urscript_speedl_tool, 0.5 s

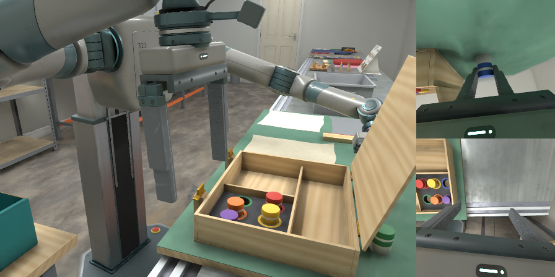R -15 190 391, 8 100 -4, -49 0 -87, 128. L 478 403 725, -11 58 -81, 99 0 -14, 39. Base. Camera 447, 0 35 94, 100 -1 0

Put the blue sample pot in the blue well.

speedl(in_tool([0.000, 0.000, 0.000, 0.00, 0.00, 0.00]), a=5) # right
rq_move(0) # right
speedl(in_tool([0.013, 0.001, -0.068, 0.00, 0.00, 0.00]), a=5) # left
rq_move(186) # left
set_base([0.000, 0.000, 0.000])
